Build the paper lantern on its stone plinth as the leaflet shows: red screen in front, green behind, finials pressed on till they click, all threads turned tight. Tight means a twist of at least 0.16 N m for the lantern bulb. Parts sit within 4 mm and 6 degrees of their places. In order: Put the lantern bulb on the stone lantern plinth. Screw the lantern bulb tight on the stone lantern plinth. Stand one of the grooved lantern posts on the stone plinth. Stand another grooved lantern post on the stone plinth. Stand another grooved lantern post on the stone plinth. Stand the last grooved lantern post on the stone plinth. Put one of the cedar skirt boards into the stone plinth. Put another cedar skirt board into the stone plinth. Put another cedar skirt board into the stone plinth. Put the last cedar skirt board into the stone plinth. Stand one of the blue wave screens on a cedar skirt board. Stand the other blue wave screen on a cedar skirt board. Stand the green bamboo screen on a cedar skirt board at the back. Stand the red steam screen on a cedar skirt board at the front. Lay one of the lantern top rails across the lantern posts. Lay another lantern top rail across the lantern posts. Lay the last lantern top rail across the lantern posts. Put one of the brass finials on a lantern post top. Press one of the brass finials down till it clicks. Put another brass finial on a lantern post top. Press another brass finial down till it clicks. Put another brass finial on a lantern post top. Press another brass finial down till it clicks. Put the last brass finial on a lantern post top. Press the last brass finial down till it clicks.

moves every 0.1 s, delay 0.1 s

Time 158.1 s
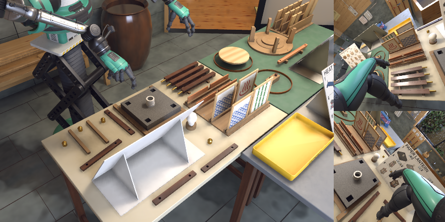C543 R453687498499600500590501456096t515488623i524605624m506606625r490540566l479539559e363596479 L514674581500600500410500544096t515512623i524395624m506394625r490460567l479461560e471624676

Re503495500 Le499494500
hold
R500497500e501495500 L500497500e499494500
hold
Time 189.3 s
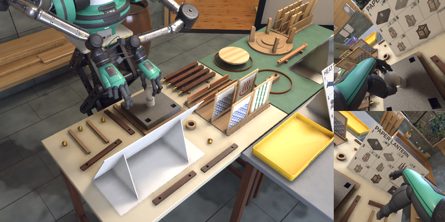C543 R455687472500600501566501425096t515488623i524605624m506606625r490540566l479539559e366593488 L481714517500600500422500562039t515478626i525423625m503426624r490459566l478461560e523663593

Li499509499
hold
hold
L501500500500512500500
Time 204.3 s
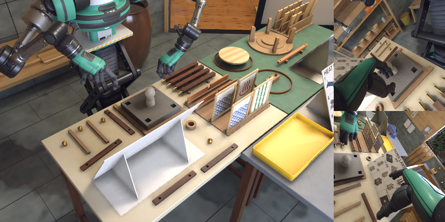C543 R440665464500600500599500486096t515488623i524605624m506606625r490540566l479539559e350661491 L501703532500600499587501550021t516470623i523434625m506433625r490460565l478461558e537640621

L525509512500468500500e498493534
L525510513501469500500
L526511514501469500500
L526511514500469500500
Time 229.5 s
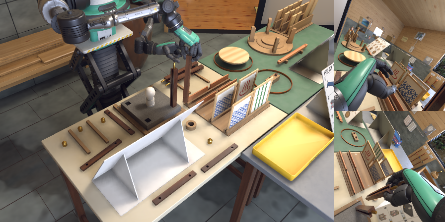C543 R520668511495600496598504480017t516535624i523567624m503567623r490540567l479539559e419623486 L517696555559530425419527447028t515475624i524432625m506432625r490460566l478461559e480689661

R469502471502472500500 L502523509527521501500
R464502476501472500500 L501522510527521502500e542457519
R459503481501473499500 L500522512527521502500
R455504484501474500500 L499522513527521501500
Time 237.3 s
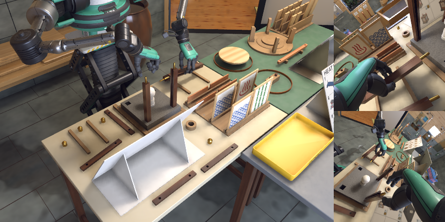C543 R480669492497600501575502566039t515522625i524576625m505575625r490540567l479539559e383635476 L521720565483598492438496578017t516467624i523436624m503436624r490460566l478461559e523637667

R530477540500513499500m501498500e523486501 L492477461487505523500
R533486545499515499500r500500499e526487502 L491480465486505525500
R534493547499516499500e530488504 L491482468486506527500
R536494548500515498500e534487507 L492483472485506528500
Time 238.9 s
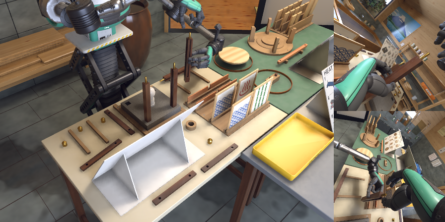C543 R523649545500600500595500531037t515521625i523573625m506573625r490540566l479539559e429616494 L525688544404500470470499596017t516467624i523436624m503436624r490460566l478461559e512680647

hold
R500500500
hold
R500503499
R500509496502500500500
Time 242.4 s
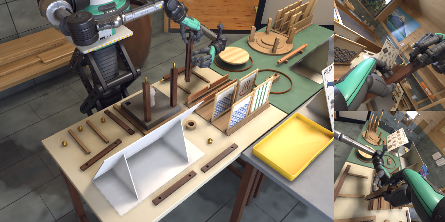C543 R523666543499600505595499532016t516535624i523566625m504566624r490540566l479539559e427626491 L529688545404500471471499596021t516470624i523433625m503434624r490460566l478461559e513679645

R472506499499494500500 L520499510503499495500t500504500m502499501e510489502
R462506499499490500500e473503483 L506499511506498489500t499504500
R453506499498486500500e468503482 L496503517510496482500i501499501m502499501
R449505500498484500500 L493508522513494476500
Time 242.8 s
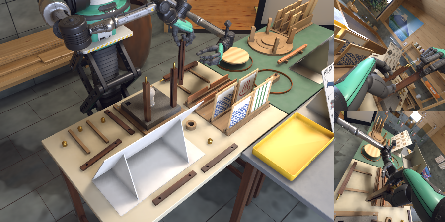C543 R511669542499600504591499542016t516535624i523566625m504566624r490540566l479539559e416628484 L538689550406512469469497595026t515474624i523433625m505433625r490460566l478461559e517673650

R447506502498484501500 L492515525515493473500
R449507503498486501500 L493520525515494473500
R457508503499488501500 L492524524514494474500
R467508502500491501500 L490526522514495475500e489470530
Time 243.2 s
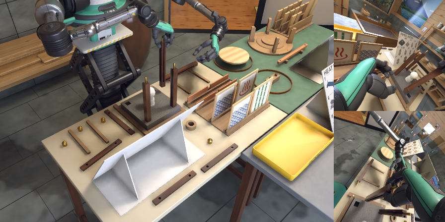C543 R491672542499600500581501559016t516535624i523566625m504566624r490540566l479539559e404630479 L536696560419548467458491591027t515474624i524432626m506432625r490460566l478461559e516660665

R480509502500495501500 L488528522514495475500e483481527
R490510501 L487529524514494475500e479487525
R497508501500499500500 L484530526514494475500e476491524
R499503500500499500500 L481529526514495475500e473498521
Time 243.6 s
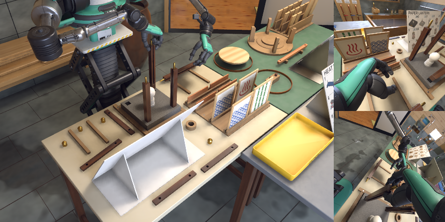C543 R482676543499600500576501565016t516535624i523566625m504566624r490540566l479539559e397633478 L532709569445579474447491585027t515474624i524432626m506432625r490460566l478461559e510650676

R500500500 L477527527514495475500e462513520
L476523527513495476500e448528517
L475519525512495478500e441533512
L475515521511496481500e446525507
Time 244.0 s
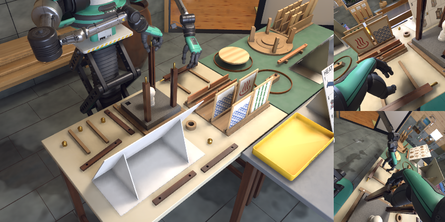C543 R482677543498600500575501566016t516535624i523566625m504566624r490540566l479539559e397633478 L524721581478597488438496579027t515474624i524432626m506432625r490460566l478461559e494655685

L482512514508497486500e463515503
L491510507505498492500
L497507503503499496500
hold
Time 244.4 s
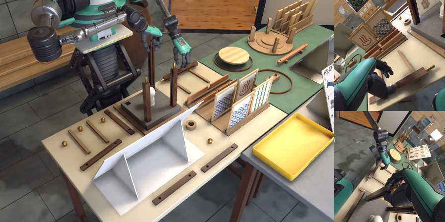C543 R481676543499600500575501566016t516535624i523566625m504566624r490540566l479539559e397634478 L517726587499600498434500575027t515474624i524432626m506432625r490460566l478461559e477663687

hold
hold
R500502500 L500500500
R500503499501500500500
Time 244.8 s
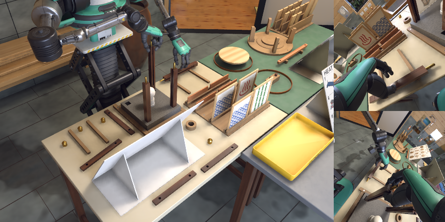C543 R482676543499600500575501566016t516535624i523566625m504566624r490540566l479539559e397633478 L517727587500600499434500575027t515474624i524432626m506432625r490460566l478461559e476663687

R500504499502500500500
R501503499502500499500
hold
R500501500
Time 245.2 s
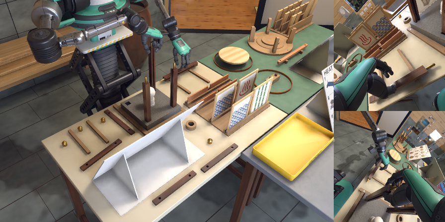C543 R482678543499600502575499566016t516535624i523566625m504566624r490540566l479539559e396635478 L517727587500600500434500575027t515474624i524432626m506432625r490460566l478461559e476663686

R499500500
hold
R500500500
R500502500
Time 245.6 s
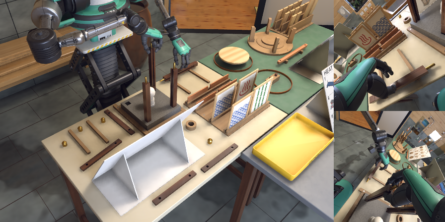C543 R482678543499600502575499566016t516535624i523566625m504566624r490540566l479539559e396635478 L517727587500600500434500575027t515474624i524432626m506432625r490460566l478461559e476663686

R500504501500499500500
R499505501
R500506500
R500506500
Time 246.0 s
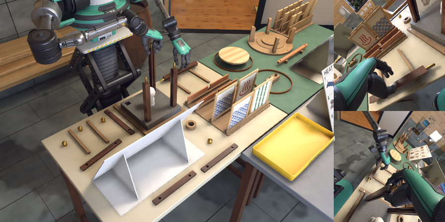C543 R482680543499600502575499566016t516535624i523566625m504566624r490540566l479539559e396636478 L517727587500600500434500575027t515474624i524432626m506432625r490460566l478461559e476663686

R500505500e500499500
R500505500e500498500
R500505500
R500506500
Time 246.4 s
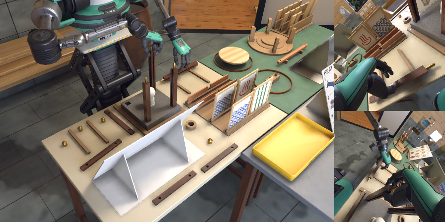C543 R482683543499600502575499566016t516535624i523566625m504566624r490540566l479539559e396636478 L517727587500600500434500575027t515474624i524432626m506432625r490460566l478461559e476663686

R500506500
R500505500
R500505500
R500505500
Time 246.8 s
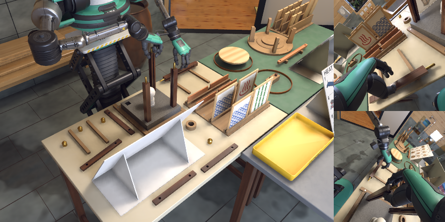C543 R482685543499600502575499566016t516535624i523566625m504566624r490540566l479539559e396638478 L517727587500600500434500575027t515474624i524432626m506432625r490460566l478461559e476663686

R500506500
R499506500
R499506500
R500500500
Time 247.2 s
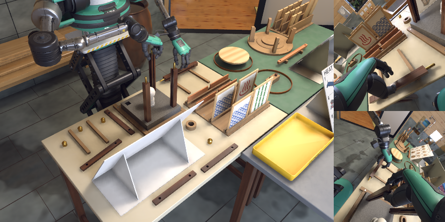C543 R482687543500600502575499566016t516535624i523566625m504566624r490540566l479539559e395638478 L517727587500600500434500575027t515474624i524432626m506432625r490460566l478461559e476663686

hold
hold
hold
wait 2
R499500500 L499505503500501500500
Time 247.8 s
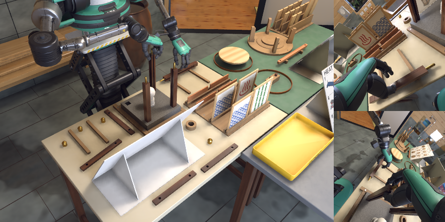C543 R482687543499600502575499566016t516535624i523566625m504566624r490540566l479539559e396638478 L517727587500600500434500575027t515474624i524432626m506432625r490460566l478461559e476663686

L498510505500502500500
L498516504
L498519501
L499519500
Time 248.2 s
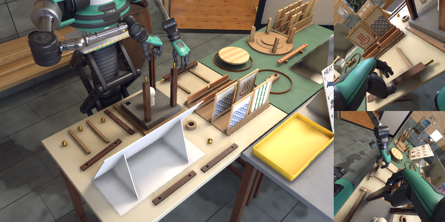C543 R482687543499600502575499566016t516535624i523566625m504566624r490540566l479539559e395638478 L517731589500600500435500576027t515474624i524432626m506432625r490460566l478461559e475663687

L500515500
L500509500
hold
hold
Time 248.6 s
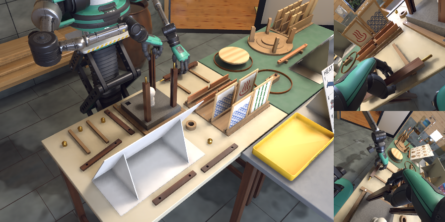C543 R482687543499600502575499566016t516535624i523566625m504566624r490540566l479539559e395638478 L516737589500600500435500576027t515474624i524432626m506432625r490460566l478461559e474666685

hold
Lt500494501i498503501m498504501
Lt502486497i498507498m498507497
Lt502485497i498507498m498507497
Lt502484495i499507498m499507497
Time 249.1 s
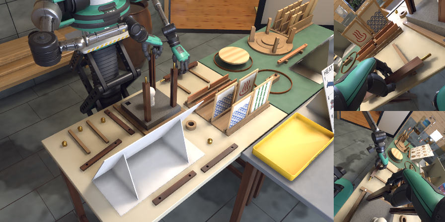C543 R482687543499600502575499566016t516535624i523566625m504566624r490540566l479539559e395638478 L516737589500600500435500576017t516468624i522435625m504436624r490460566l478461559e474666685

Lt501484495i500507498m500507497
hold
hold
hold
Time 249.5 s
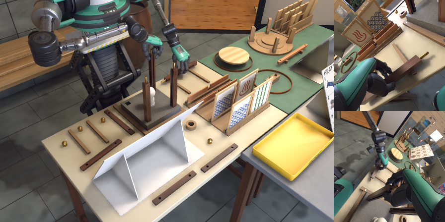C543 R482687543499600502575499566016t516535624i523566625m504566624r490540566l479539559e395638478 L516737589500600500435500576016t516467624i523435625m504436624r490460566l478461559e474666685

hold
Rt500508498i500497499m500497499
Rt499500500i500499500m500499500
Rt500499500i500501500m500501500
R499498500t500499500i500502500m500502500
R499491500t500498500i500503500m500503500
R500481500t500498500i500503500m500503500 L500498500
R500472500t500489500i500506500m501507501 L500490500
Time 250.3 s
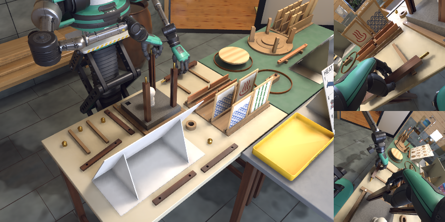C543 R481685543499600502575499566021t516533624i523569625m503569624r490540566l479539559e395638478 L516737589500600500435500576016t516467624i523435625m504436624r490460566l478461559e474666685

R500468500500501500500i500504500m502506501 L500482500
R502472499500506500500t499491500i500502500m502503501 L502480499498499501500
R503479499500513500500m502499501 L504481497495498504500
R508482501500521501500 L509480492491497508500
